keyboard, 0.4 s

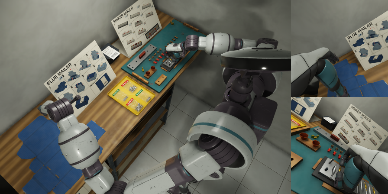R 220 1294 1152, -2 100 1, -80 -2 60, 12, tips 24 34 134, 26 79 135, 9 56 81. L -410 1077 554, 0 100 0, 86 0 -52, 119, tips 21 13 152, 30 -130 154, 6 -130 154. Base. Camera 1342, 3 84 54, 100 -3 0

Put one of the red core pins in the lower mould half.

R> r5 z8 thumb 0 -5 0 index -1 6 0 middle 0 -1 6
